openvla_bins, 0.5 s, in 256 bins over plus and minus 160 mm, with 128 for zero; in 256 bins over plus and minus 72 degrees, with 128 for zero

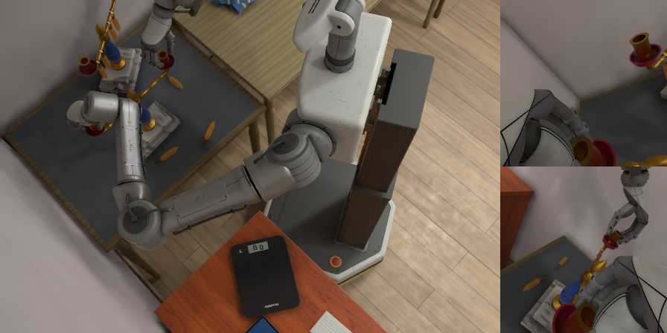R -267 -343 1684, 6 37 93, -61 75 -26, 37, tips 14 24 134, 25 77 136, 6 77 135, -11 78 131. L -466 -126 1607, 7 37 93, 92 33 -20, 27, tips 15 -30 134, 25 -73 135, 7 -73 136, -11 -70 132. Base. Camera 1702, -7 -38 -92

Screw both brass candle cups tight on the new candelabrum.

128 129 127 124 110 83 58 129 133 128 127 126 127 128 124 127 128 120 128 128 128 128 128 125 121 20 130 103 118 126 137 124 127 136 125 128 128 128 128 128 128
